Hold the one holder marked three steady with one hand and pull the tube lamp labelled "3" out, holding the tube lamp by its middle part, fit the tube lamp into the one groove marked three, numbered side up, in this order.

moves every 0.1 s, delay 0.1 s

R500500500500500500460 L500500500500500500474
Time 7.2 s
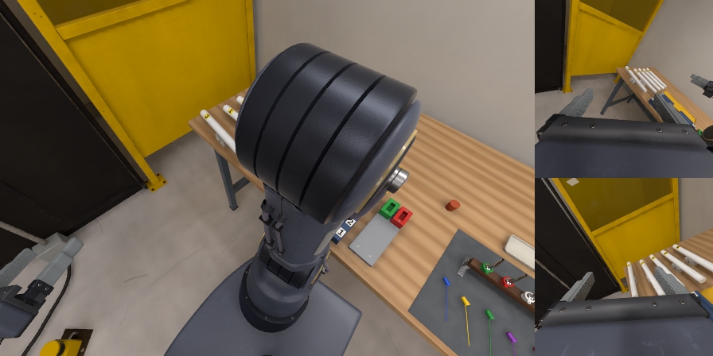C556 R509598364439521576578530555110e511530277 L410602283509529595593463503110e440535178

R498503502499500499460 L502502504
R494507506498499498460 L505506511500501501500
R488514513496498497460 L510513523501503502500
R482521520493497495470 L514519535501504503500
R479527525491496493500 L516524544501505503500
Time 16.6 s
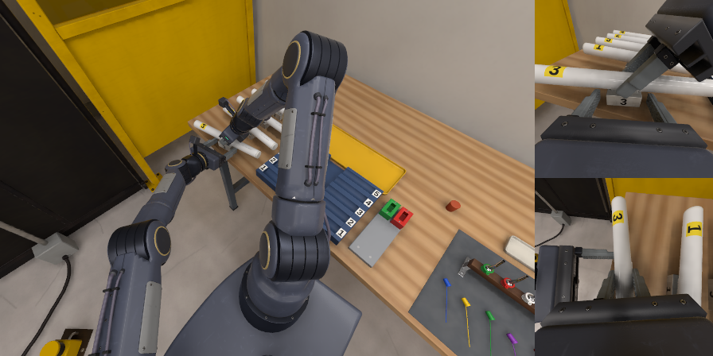C556 R462666406451582531554500584029e523559347 L463671404552531580584500445084e439618287

L500499498500500500460
L500499498500500500460
L500499498500500500490
L500499498500500500490
L500499498500500500490
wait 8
R501497499 L500501498
R501496499 L500502498
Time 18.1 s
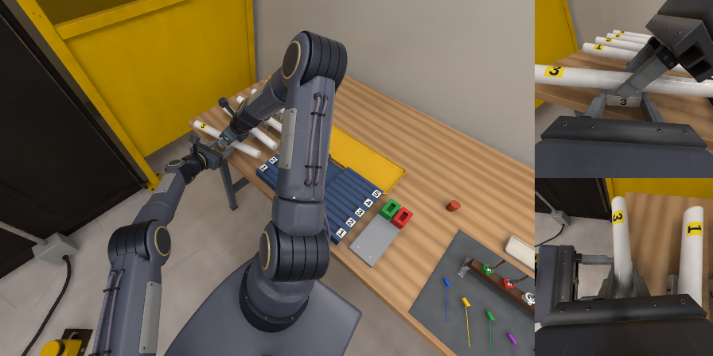C556 R462667406451582531554500584029e523559347 L463671404552531580584500445059e439618287

R500494499 L500504497
R500492498 L500506497500500501500
R500490498
R501487498 L500508497
R501483498 L500507497
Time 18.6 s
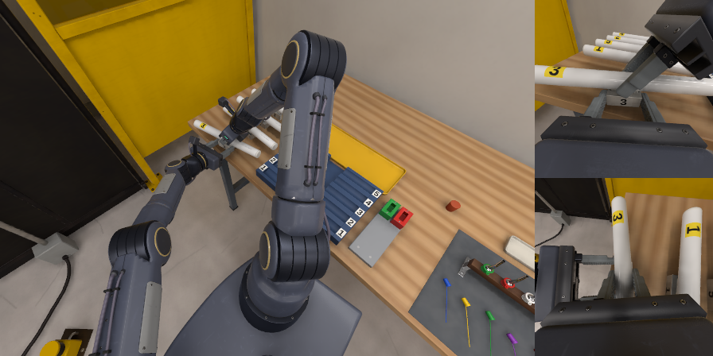C556 R462666406452582531554500584029e522558347 L463671404553529580583500445059e439619287

R501480498 L500507496
R501476498 L501503496
R501480498 L501500497
R501483499 L501499497
R500486499 L501498498
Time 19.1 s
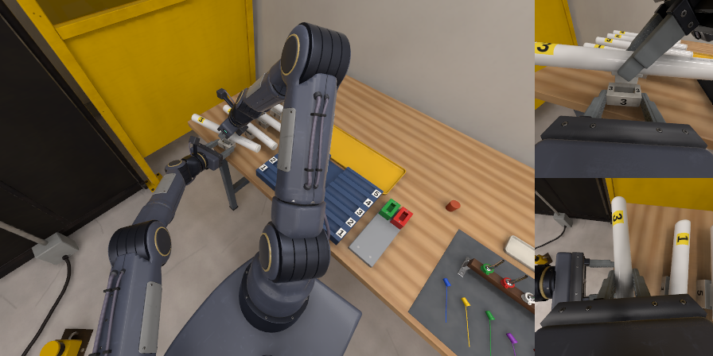C556 R462657406451582531554500584029e521553342 L463671404552531580584500445059e439619287

R500491498
hold
hold
L500498498
R502498498 L500498498500500500525
R507495495500501500500
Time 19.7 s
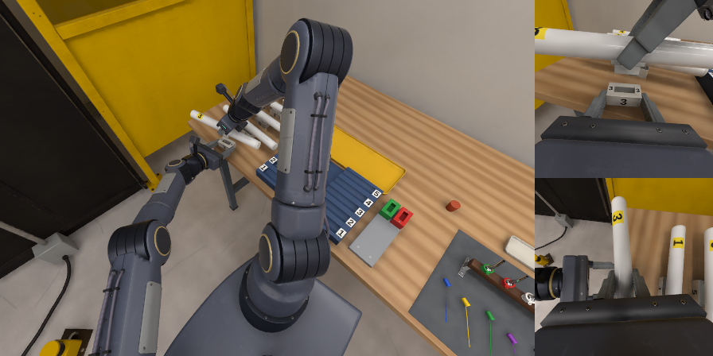C556 R462654406451582531554500584029e521551339 L463671404552531579584500445059e439618287

R516491490500502500500
R529488483501503500500
R540487477501503500500
R546489473500504500500
R547492472499504500500
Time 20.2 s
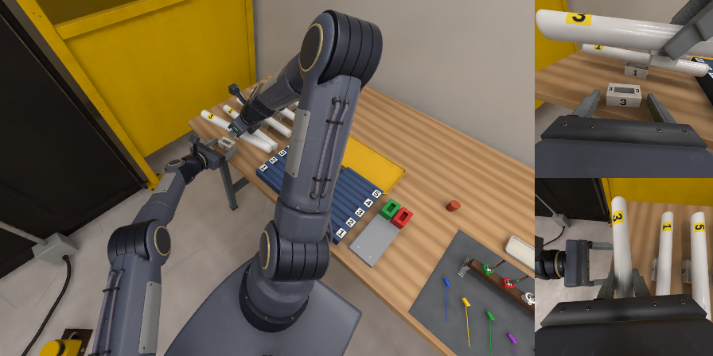C556 R475649399453581534558499582029e528546332 L463671404552531579583500445084e439618287

R547495472500504500500 L498498496
R548497473500503500500 L496496493
R547499473500503500500 L493492488
R548500472500504500500 L490489482
R546502472500504500500 L486482476e480461493
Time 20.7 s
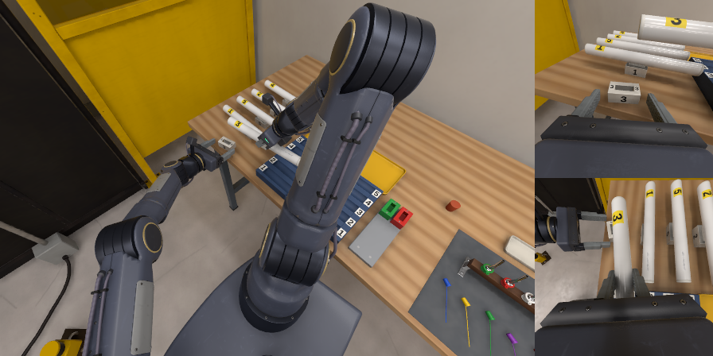C556 R500648385455581537563500578029e535539316 L461669401552531580584500445084e436613287

R548503472500504500500 L483477471e478455488
R548505473500504500500 L482472470e479455485
R549506472500504500500 L483469471e480457482
R548509472500504500500 L483466472e483459481
R547511472500504500500 L484466472e486461480
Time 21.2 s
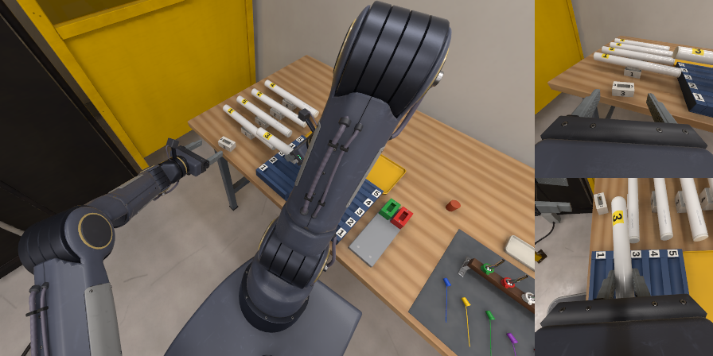C556 R521650373457581540568500573029e534536309 L453658389552531580584500445084e425592280

R543513475500504500500 L484469474e489466481
R539514477500503500500 L485472477
R528512484499502500500 L489480483
R517509490 L493488488
R507504495 L497494493
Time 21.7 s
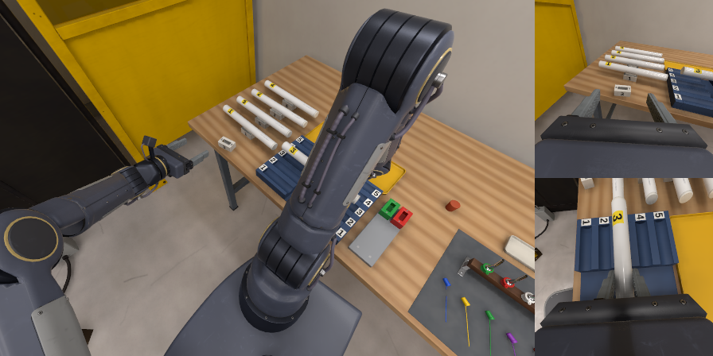C556 R542657361459581542572500569029e539539314 L445644377552531580584500445084e419575271

hold
hold
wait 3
L501499500
hold
hold
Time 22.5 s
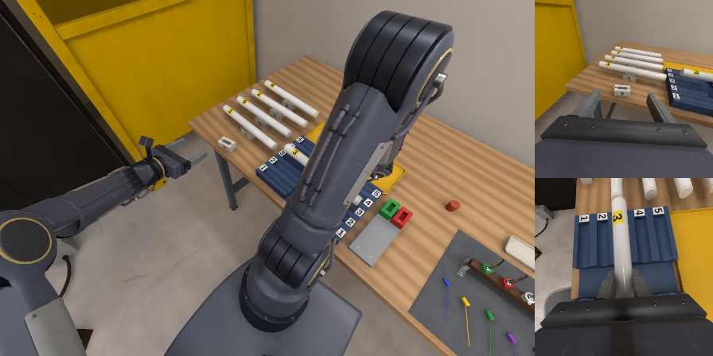C556 R544658360460581542572500569029e540540315 L445643376552531579584500445084e418574270

hold
R501503499501500500500
R501507499e508505503
R501511499e512507506
R501513498
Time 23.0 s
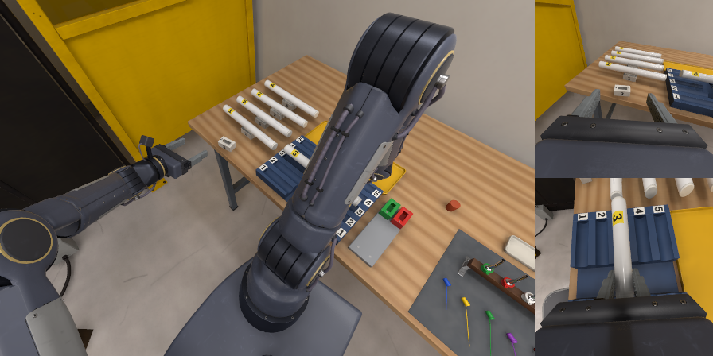C556 R544660360460581542572500569029e541540316 L445643376552531579584500445084e419574270

R500515499501499500500
R501515499
R501512499
R501509498
R500506498
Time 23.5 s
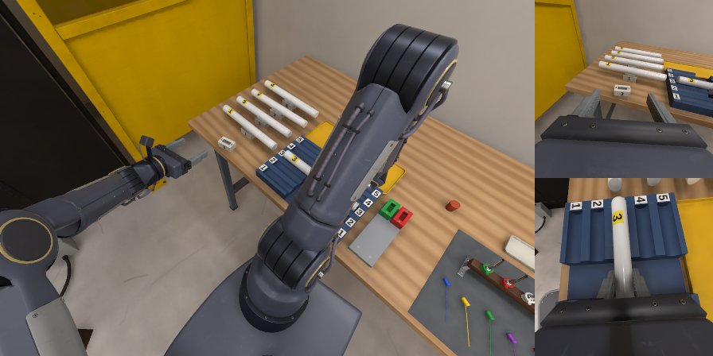C556 R544667360459581543572500570029e547545321 L445643376552531579584500445084e418574270

R500503499
R500502499500500500490
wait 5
R500502499500499500527
hold
hold
hold
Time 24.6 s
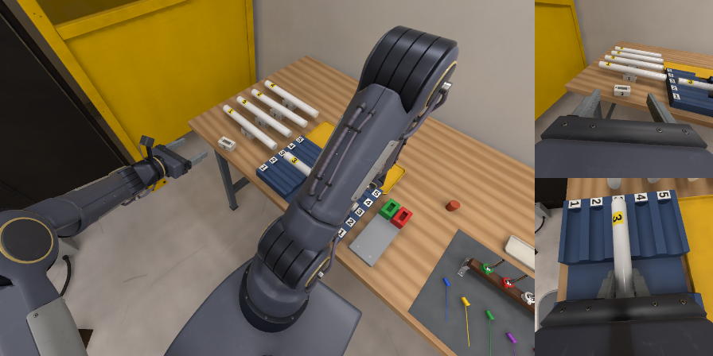C556 R544668360460581543572499569029e548546322 L445643377552531579583500445084e419574270

hold
R500500499500500500500
hold
hold
R500495499
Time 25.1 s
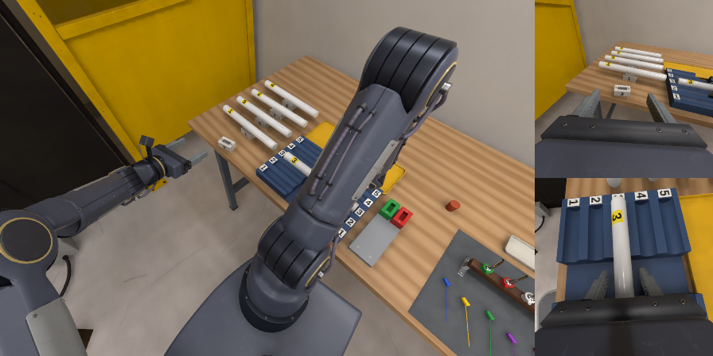C556 R544669360460581542572500569056e549547322 L445643376552531579583500445084e418574270

R500488499
R501476498
R502465497
R502457496
R503455495500500501500
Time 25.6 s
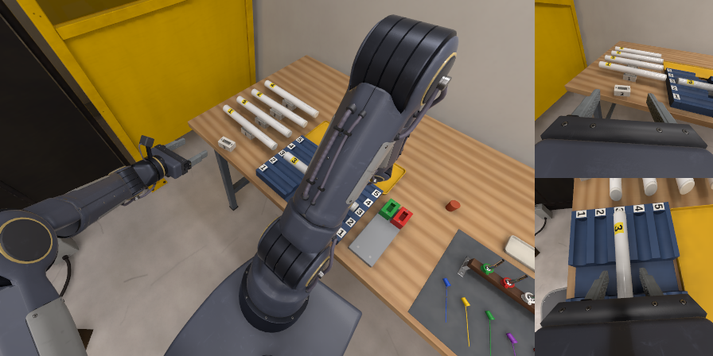C556 R544658360460581543572499569056e542541316 L445643376552531579583500445084e418574270

R504456495
R504459495
R503467496
R501477497
R501487498
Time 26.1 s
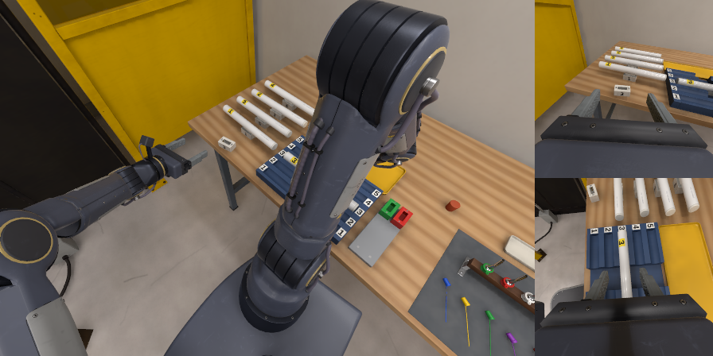C556 R546639358459581543572500569056e529533303 L445643376552531579583500445084e419574270

hold
hold
hold
hold
hold
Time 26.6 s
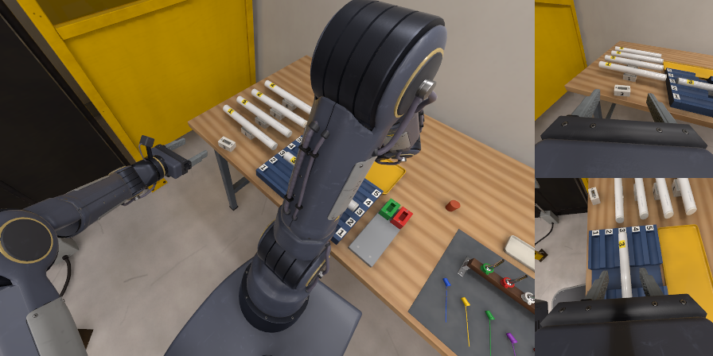C556 R546637358459581542572500569056e527532301 L445643376552531579583500445084e419574270

hold
hold
hold
hold
